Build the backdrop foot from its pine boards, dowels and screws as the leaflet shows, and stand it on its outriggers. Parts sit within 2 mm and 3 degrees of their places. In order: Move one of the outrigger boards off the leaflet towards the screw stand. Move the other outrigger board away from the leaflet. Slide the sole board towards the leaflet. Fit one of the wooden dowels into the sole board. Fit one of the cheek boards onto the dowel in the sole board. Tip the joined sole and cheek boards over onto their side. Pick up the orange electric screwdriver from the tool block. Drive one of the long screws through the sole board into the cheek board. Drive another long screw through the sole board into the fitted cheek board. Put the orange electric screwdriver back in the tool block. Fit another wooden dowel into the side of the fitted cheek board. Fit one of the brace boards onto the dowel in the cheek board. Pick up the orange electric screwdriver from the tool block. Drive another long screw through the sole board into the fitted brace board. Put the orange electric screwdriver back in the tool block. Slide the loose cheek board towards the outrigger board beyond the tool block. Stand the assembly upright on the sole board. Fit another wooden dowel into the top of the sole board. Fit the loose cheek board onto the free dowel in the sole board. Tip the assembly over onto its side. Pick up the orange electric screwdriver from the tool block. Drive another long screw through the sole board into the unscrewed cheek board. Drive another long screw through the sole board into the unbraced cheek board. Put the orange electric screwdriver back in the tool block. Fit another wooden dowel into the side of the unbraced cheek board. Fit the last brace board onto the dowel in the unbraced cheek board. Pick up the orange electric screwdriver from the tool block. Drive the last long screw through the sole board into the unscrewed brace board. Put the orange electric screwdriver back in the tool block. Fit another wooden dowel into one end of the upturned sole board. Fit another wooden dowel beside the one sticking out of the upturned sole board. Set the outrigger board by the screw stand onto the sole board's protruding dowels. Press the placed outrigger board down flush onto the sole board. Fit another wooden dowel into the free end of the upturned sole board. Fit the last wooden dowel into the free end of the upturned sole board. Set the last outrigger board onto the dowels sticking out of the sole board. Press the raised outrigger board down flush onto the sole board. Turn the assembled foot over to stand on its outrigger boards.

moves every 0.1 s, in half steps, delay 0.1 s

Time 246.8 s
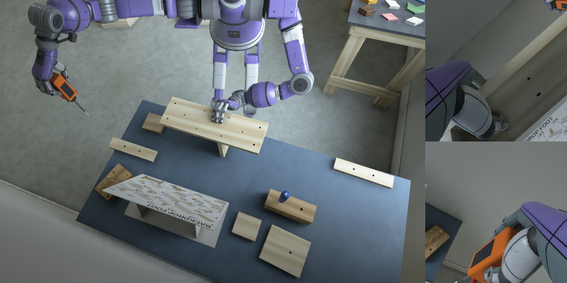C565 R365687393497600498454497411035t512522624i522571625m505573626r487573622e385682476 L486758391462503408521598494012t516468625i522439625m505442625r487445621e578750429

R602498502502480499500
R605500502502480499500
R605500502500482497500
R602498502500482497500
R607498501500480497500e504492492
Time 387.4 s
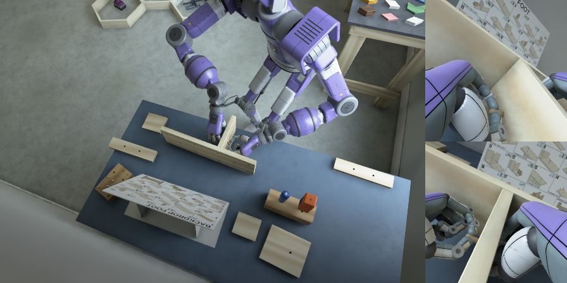C565 R491782384519598491458500409014t515532624i521561626m504561625r488562622e450721472 L497785377410529533534499594000t517465605i519446607m507455563r489457555e618757407

R498502502 L502500498t500502500i500498500
L504500499t500503500i500498500
L506500497t500505500i499493500m500500502r500501502
L515500494t500506501i499491500m500501506r500501505
L524500489t500503501
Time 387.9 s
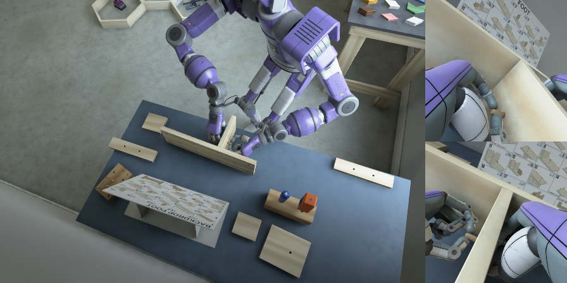C565 R491783384519598491458500409014t515532624i521562626m504561625r488562622e450721473 L498785376410529533534499594007t517470606i518440608m507455564r489457556e618757406

Ri500500499 L534500484m500500506r500501505
L540500483m500500506r501501505
L532500486
L521500491r500501503
L511500495m500500501r500501502
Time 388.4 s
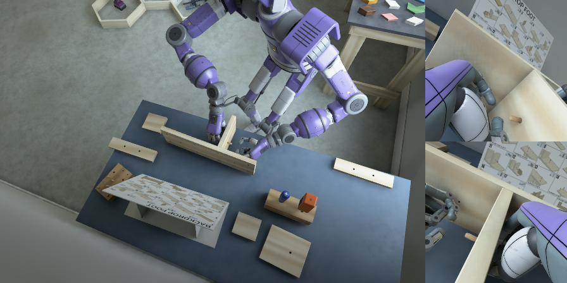C565 R491783384519598492458500409014t515532624i521562625m504561625r488562622e450721473 L508785372410529533534499594011t517472607i518435608m507456573r490459565e625751405

hold
hold
R496498501
R492494503
R487480504 Lm500500501
R489466507
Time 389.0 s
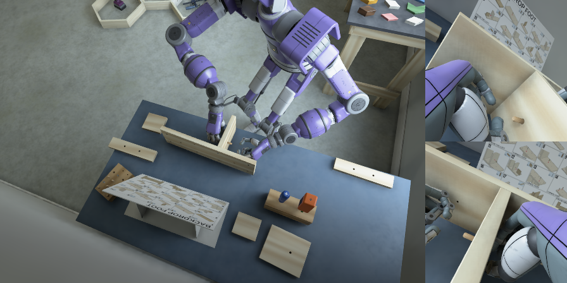C565 R490782384519598491458500409014t515532624i521562625m504561625r488562622e450721473 L508785372410529533534499594011t517472607i518435608m507456574r490460566e625751405

R491446505e485462506
R496430501e486452500
R498426500e488454498
R500434500e492460499
R500448500e494468499
